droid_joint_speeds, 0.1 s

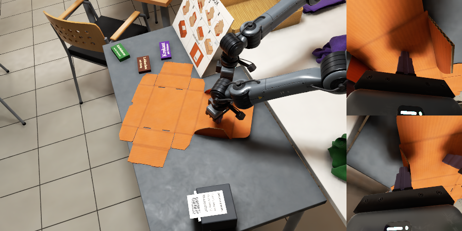R joints 2 0 -27 81 6 -78 41, 421 -80 63, 10 1 -100, 34 94 4, 0. L joints 17 -4 -19 54 -21 -63 -18, 480 49 17, 6 -17 -98, 84 54 -4, 0. Torso joints 600. Base. Camera 618 807 1052, 2 -62 -79, -99 11 -11

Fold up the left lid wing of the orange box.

[0.09, -0.21, 0.19, -0.45, -0.41, 0.46, 0.19, 1.00, -0.01, 0.00, 0.00, 0.03, -0.01, -0.02, 0.00, 1.00, -0.004, 0.000, 0.000, 0.00]
